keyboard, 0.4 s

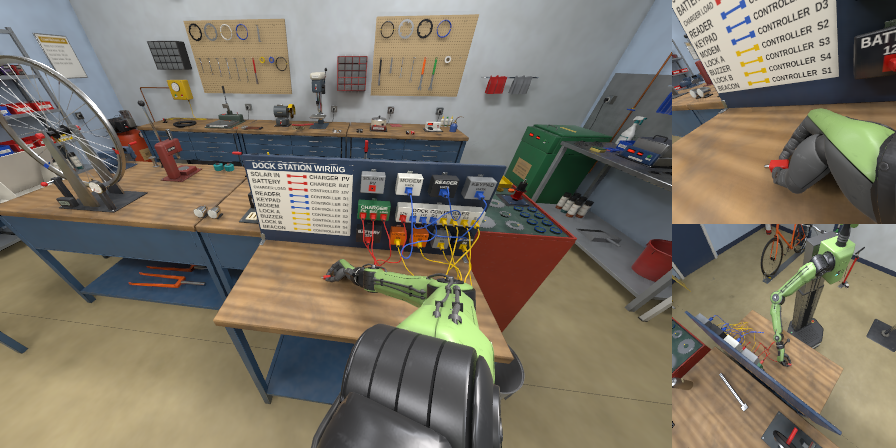R -30 691 606, -75 67 4, 2 -5 100, 2, tips 17 34 123, 16 58 123, 7 44 71, -10 40 63. Base. Head -60 36. Camera 702, 0 58 81, 100 0 0

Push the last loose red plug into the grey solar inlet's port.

> x2 thumb -1 -9 4 index -2 9 5 middle 0 0 -4 ring 0 1 -4
